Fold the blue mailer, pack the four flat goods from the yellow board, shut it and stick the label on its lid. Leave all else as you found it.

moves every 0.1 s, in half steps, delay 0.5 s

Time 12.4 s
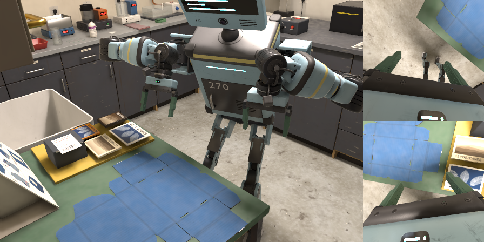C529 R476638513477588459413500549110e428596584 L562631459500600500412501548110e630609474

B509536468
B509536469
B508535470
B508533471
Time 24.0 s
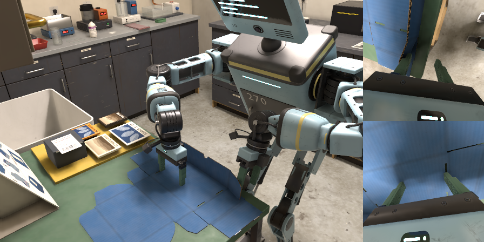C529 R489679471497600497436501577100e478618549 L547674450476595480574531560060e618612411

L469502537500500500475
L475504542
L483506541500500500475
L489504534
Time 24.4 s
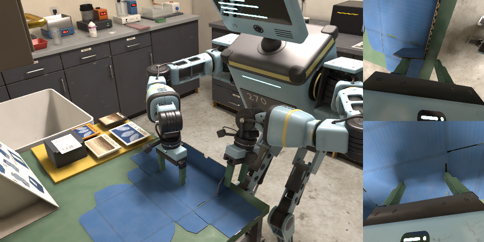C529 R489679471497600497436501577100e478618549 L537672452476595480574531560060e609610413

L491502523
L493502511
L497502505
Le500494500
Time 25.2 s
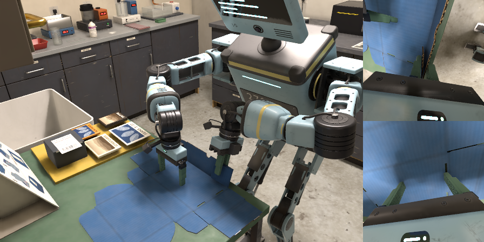C529 R489679471497600497436501577100e478618549 L528672465476595480574531560013e593611419

L502502500500502500495
L502504500
L502506500
L502506500502502498500
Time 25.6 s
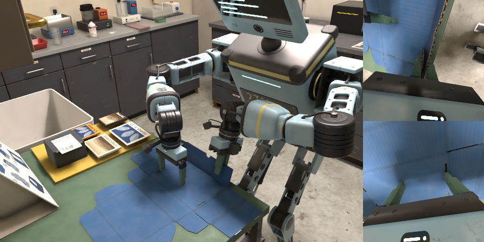C529 R489679471498600497436501577100e478617549 L528672465476595480574531560011e593610420

hold
hold
R502486502502500500490
R504458499502502500480
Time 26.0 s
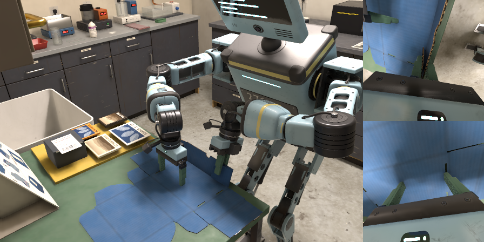C529 R489679471498600497436501577100e478617549 L528672465475595480573532560010e593610419

R505436495
R502436498498502498496
R475444506491500491500 L502504498504500499500
R442456516483500482496 L502502498506500503500
R428462522479500479500 L500498498507500505500
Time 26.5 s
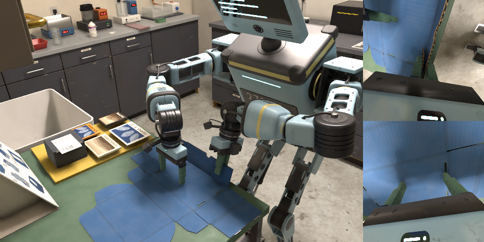C529 R489677472498600498436500577088e478617549 L528672465475595480574532560010e593610419

R429464524477500477500 L500496498509500505500
R429470524475500477500e478508560 L502494498509500507500
R429484524475500477500e483516555 L504496497509500507500
R429500526475500477500e487528550 L502496498509500507500
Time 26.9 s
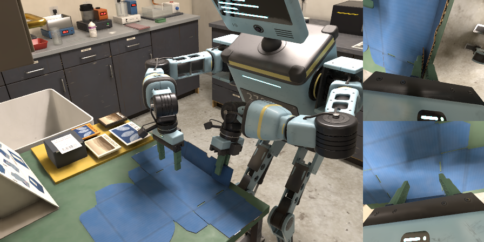C529 R486663472502600493437507577073e477612551 L528672465475595482574531560010e594610419

R429518528473500478497e490538546 L502496498509500507500
R435530525473500480500 L502498498509500505500
R444538520475500481500 L500496498507500505500
R469558510479500483500 L502500498505500503500
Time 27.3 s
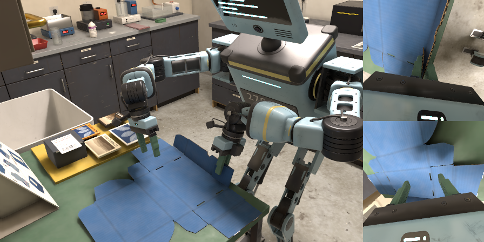C529 R470656477519595475440531574073e471613565 L529671465471595486572531562010e598611417

R494568497484500488500
R514548482491500493500 L500502500502500502500
R524516468
R528502466
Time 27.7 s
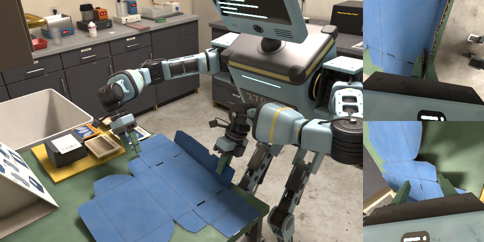C529 R455660483534584458447554565070e469621575 L529670464467594492571530563010e602612415

R524500470502500502500 L498502500500500500500
R515498480 L498504502495500497500
R508494487502502502497e499486492 L497504505491500493500
R509490489507500505497 L497506505491500491500
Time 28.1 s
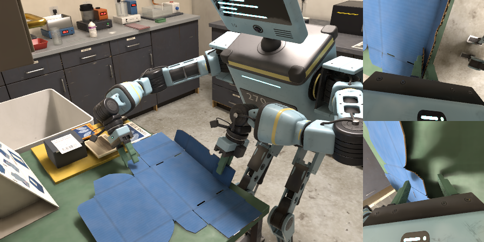C529 R454671481541576450452565559070e471630576 L529670464466594493571531564010e604613415

R512482486512500511496 L497508505491502491500
R516480482516500514500 L497510505491502491500
R517480479521500517495 L499508504491502493500
R519482475525500519500 L500506502493500495500
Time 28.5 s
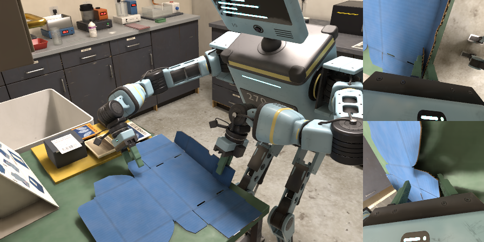C529 R459671475540577450452564560069e471631572 L529671464468594490571531563010e602613415

R518486473527500520494 L500506500
R520494473525500521500 L500506500497500496500
R520502473523500519500
R520506473520500515500
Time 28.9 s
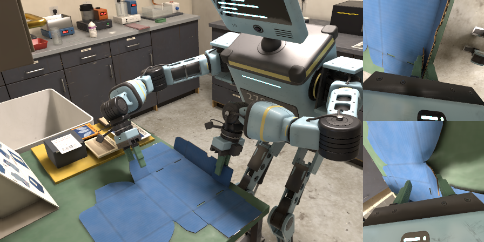C529 R462667472533585458447553566058e471625568 L528672465474595483573531561010e596611418

R522510473516500512500
R522514471509500509500
R522520473505500505497
R519528475
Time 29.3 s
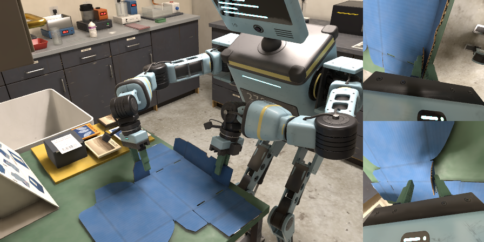C529 R466665467519595475440531574053e475618556 L528672465475595481574531560010e594611419

R517532477502500500500
R512536484
R509536489e509512489
R505524493
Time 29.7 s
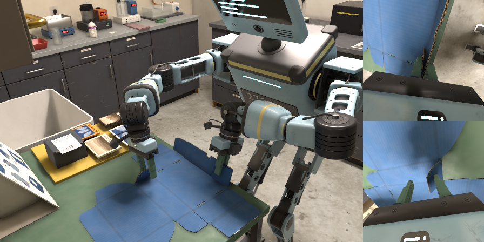C529 R471668460511598485438519577052e481616545 L528672465475595481574531560010e594611419

R500504498
R495482507
R486462516
R477454525
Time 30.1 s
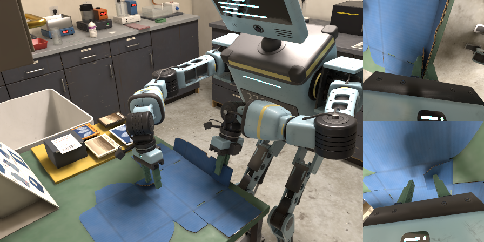C529 R474675456511598487438517577049e485619539 L528672465475595481574532560010e594611419

R472462532
R469476539
R467486541
R479492525
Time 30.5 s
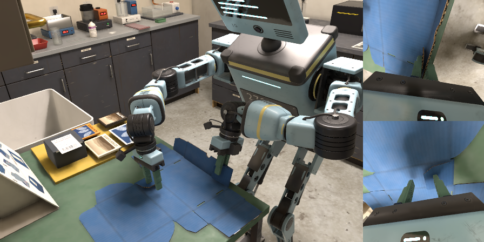C529 R474673457511599487438517577049e485619539 L528672465475595481574531560010e594611419

hold
R500500500
hold
hold
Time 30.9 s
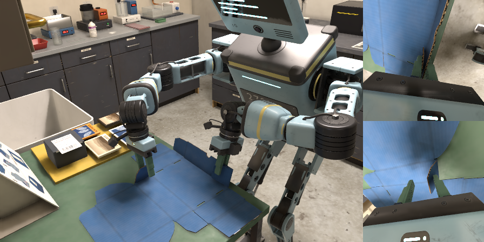C529 R468666464511598486438517577050e480615546 L528672465475595481574531560010e594611419

hold
hold
R498474527503484506508e489478522
R499450553506468511511e480462543
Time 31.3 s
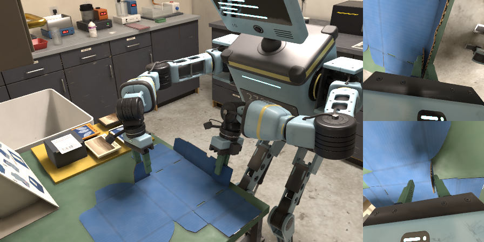C529 R466666467511598486438517577050e478615549 L528672465475595481574531560010e594611419

R516450569506456513500e474466562
R538470573504448514500e473478568
R557486577504442516500
R570494579502436518500
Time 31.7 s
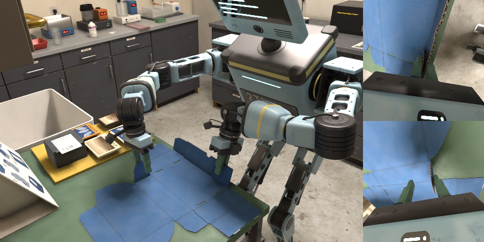C529 R466665467511599487437517576050e478615549 L528672465475595481574531560010e594611419

R578500582502432518500
R580500582502432518500e489488564
R580500582502432516500
R580500582502432516500
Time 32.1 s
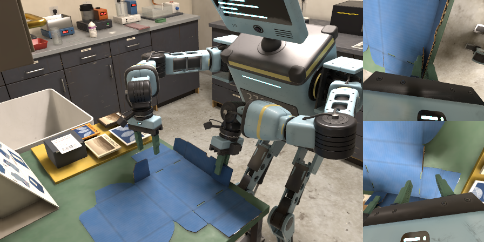C529 R471656482503600492414506550061e473608562 L528672465475595481574531560010e594611419

R577502578502436516500
R572512571502440518500
R557536549502452516500
R542560526500464514500e501520490
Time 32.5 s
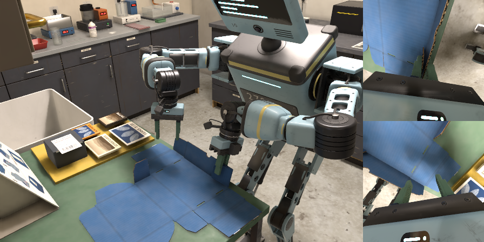C529 R488656500491599492400492502061e469606577 L528672465475595481574531560010e594611419

R530572510498474512500 Le498496500
R521572503497480510500
R498560500499486508500
R479546497
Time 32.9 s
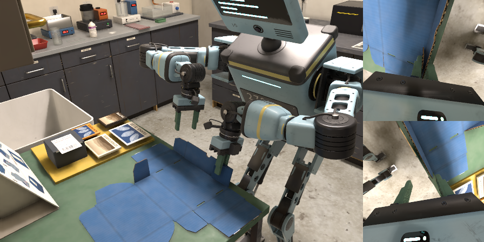C529 R504658517482598487412478457061e468606586 L528672465475595481574532560010e594611419

R481524497
R492508499
hold
hold
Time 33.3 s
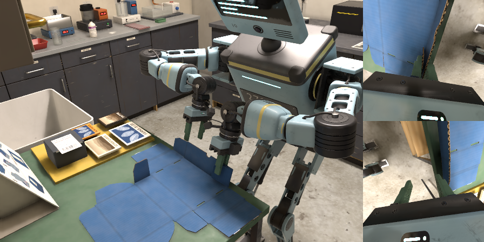C529 R509673519476595482424470442061e468612584 L528672465475595481574531560010e594610419

R483494490
R465488483
R462486475498500500500
R466486470
R471486466
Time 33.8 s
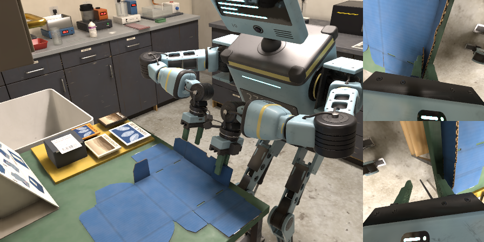C529 R506677518476595481425470441061e468616586 L528672465475595481574531560010e594610419

R480486460
R492490455
R500492454e504488457
R510494454
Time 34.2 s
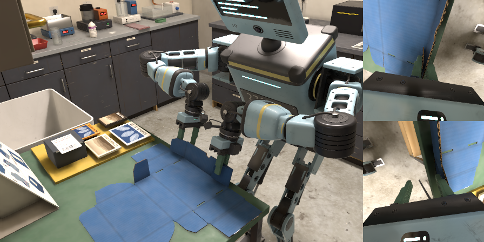C529 R501675515476595481425469441060e468614587 L528672465475595480574531560010e594610419

R516496457500500500490
R523500460
R529500464500500500482
R534502469
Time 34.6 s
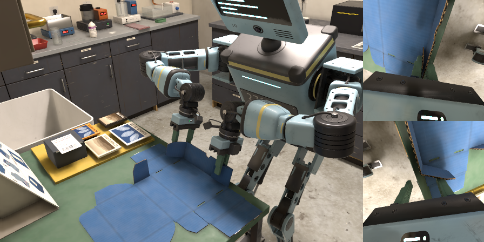C529 R496672507476595481425469442060e468613582 L528672465475595480573531560010e593610419

R535504475500500500476
R530504482
R522504487
R511502492500500500488
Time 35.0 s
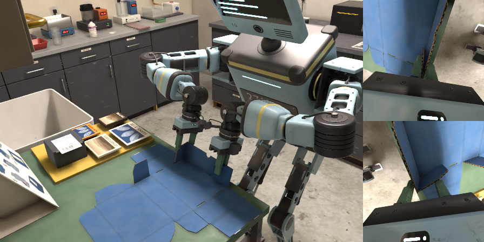C529 R500671498476595481425469442050e470612572 L528672465475595480573532560010e593610419

hold
R502502498
R502504498
R502506498
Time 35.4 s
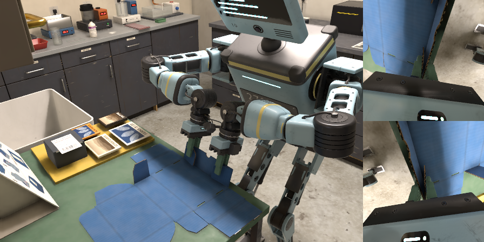C529 R507672492476595481425469442012e472613563 L528672465475595480573532560010e593610419

R502508498
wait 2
L504504497502502498514
L507500491502504498537
L509492477
L513482464500500500526
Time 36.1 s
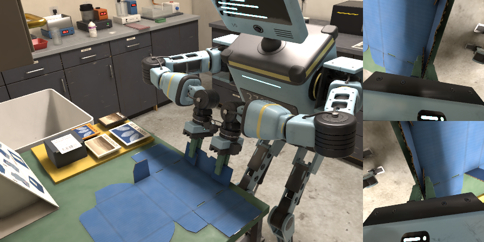C529 R508672491475595481425469442010e473613561 L528672465475595480574532560010e594610419

L525474458500500500500
L535468459
L540450470
L537438479502496500503
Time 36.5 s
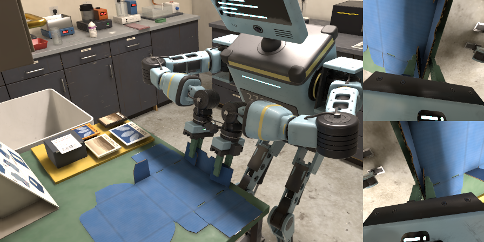C529 R508672491475595481425469442010e473613561 L529672464476595481575531559040e595610419

R500506502500498498500 L509450466516476498500e533478493
R498504502497498496500 L474474447530456496503e520492495
R498502502497500494500 L457484439538446495500
R498500502495500495500 L457486439540444495500
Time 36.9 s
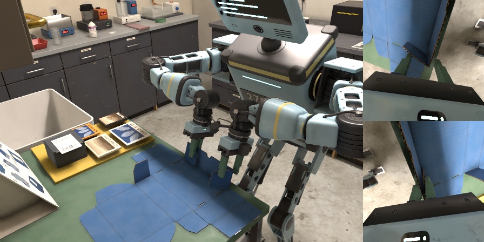C529 R508672491475595481425469442010e473613561 L535666455476595481575531559059e604608415

R498500502495500495500 L457486439538444495500
R498500502495500495500 L457486439538444495504
R498498502495500497500 L457486439538444495500
R498498502495500497500 L460488441538444495500
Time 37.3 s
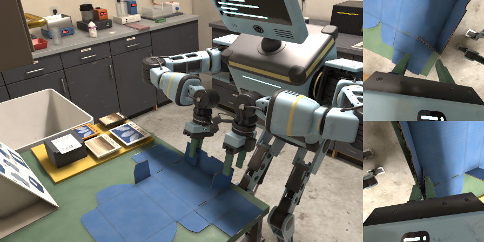C529 R508672491476595480425469442010e472613562 L535657447480598491560519578065e612604413

R498498500493500495500 L460500445538444497500
R498496500493500493500 L460516447538446497500e478520505
R498496502493500493500e495498521 L463526449538446497500e480524505
R498496502493500495500 L463530453538446497500e479532507
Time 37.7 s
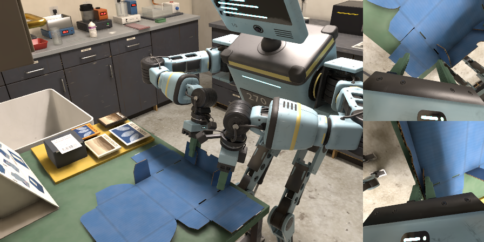C529 R508672491479595477424469443010e472614564 L525653434484598513522491597069e611607413

R498498502493500495500 L466538456538450499500e483538508
R498500502493500495500 L469546464535456501500
R498500500495500497500 L477562481527472504500
L484572500517488506500
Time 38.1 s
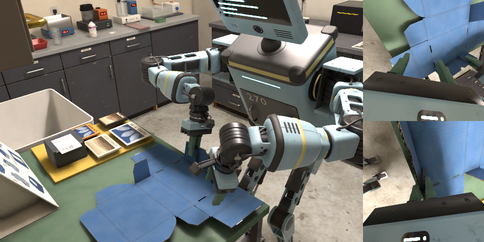C529 R508671492482595473423470444010e471615568 L517654422478592533481462591069e606611414

L482550519509496505500
R500500500498500498500 L476516530
L474500534
R502502500500500500500 L476500532
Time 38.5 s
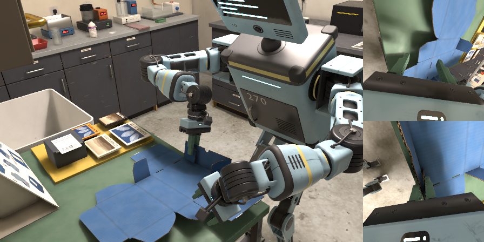C529 R507670492485594469422469445010e470614571 L510663413464580547453441565069e602619416

R502504498505500503500 L483498521498500498500
R503506495509500507500 L489494512
R503506495511500509500 L493490509493500495500
R503508495511500509500 L490484514489500491494e486472504
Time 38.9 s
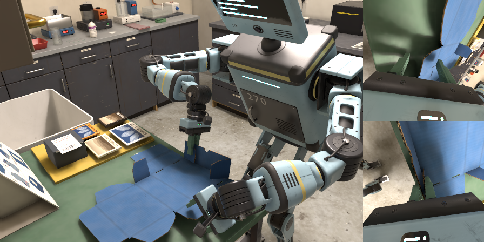C529 R507670492485594468422469446010e470615572 L505671417460576551453435560069e600626417

R502508498509498507500 L484478518482500486500e477460509
R502508498507498505500 L483480523477500483490e463458513
R502508498506498503500 L481484525477502481500
L480488527475502479494
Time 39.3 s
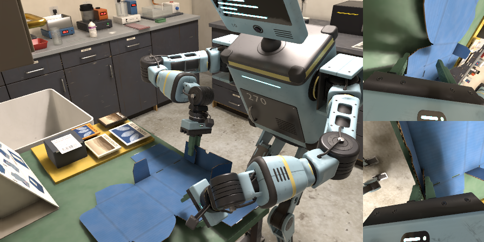C529 R508671492481595474423469444010e470614568 L502670421461578550452437561069e597626418

R500508500502500502500 L478494527473500480500
L478502527475500481497
L477508525480500485500
L478510527484500488500
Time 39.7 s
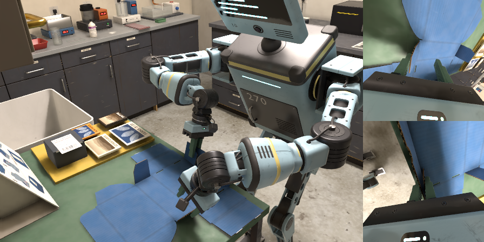C529 R508672491476595480425469442010e472613562 L499666426470588538446452569059e592618420

L478516527491500491500
L478520527495500495500
L481528525
L483532521
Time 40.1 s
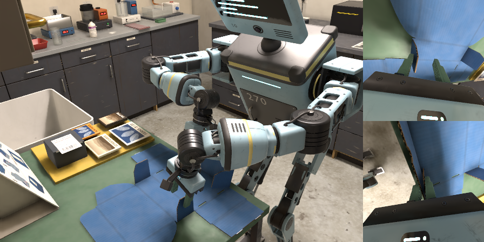C529 R508672491475595480425468442010e473613561 L494666432484597521441474576050e581612427

L486536516
L490536514
L495524507
L498504500e498494502
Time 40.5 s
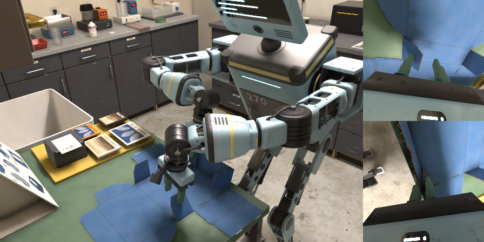C529 R508672491475595480425468442010e473613561 L489670438490598514439483578050e572613436

L505484491500500500500
L514462482
L522456469497500496500
L529468462497500492495
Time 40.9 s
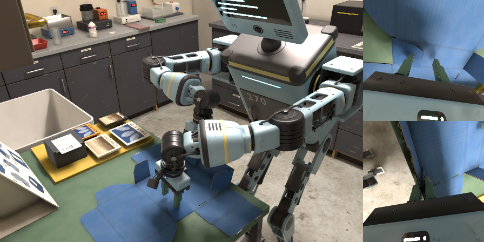C529 R508672491475595480425468442010e473613561 L487676441490598514439483577050e570616438

L534484457498502486500
L536500455497502480480
L529520462494502475500
L522532473494502475469
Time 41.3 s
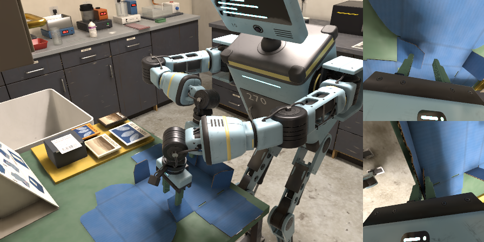C529 R508672491475595480425468442010e473613561 L489671438490599513439483578050e571613437

L512522488
L503506495
L500502502500500498500
hold
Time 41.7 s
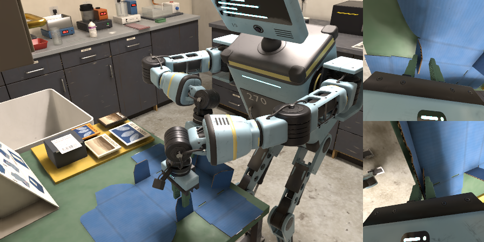C529 R508672491475595480425468442010e473613561 L496668429501599511438492578025e572611436

hold
hold
L502500502493502509500
L505498503486502516500e553472442
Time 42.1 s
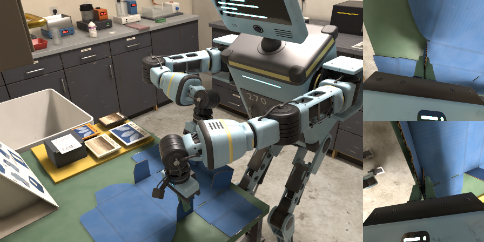C529 R508672491475595480425468442010e473613561 L499672426510599509438499579003e568614441

L505496503485502520500
R498506500502498498514 L505496503483502523500
R496502503 L507494505478502529500
R489496508502500500532 L509494507474502534500
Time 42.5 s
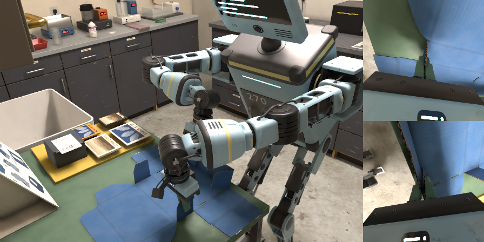C529 R508672491475595480425468442010e473613561 L499672427509599506438501578002e569613439

R476486517 L511494509473502536500
R467478527500500500521 L511496509473500536500
R467472539 L511498509473500536500
R476460546 L511498509472500534500
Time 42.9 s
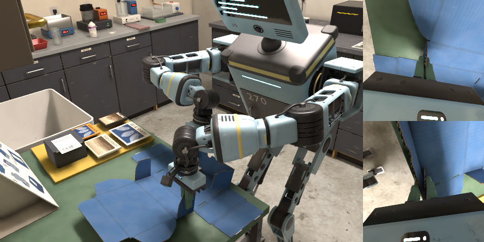C529 R508673491476595481425469441023e473613561 L500671428494600495438501578002e578608430

R490440546 L514500510470500534500e528494486
R487440524503516494500 L509500509478502527500
R466454489507546481500e505472491 L505500503490502514500
R450468462512568472497
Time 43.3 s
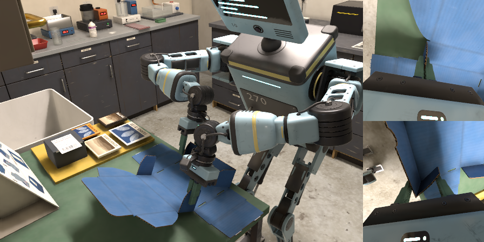C529 R503669496476595481425469441059e471611567 L502669429469592475438500578002e591603422

R447470453512576470500 L497502496
R449474455512576472500
R447474455512576472500
R445482451513576478497
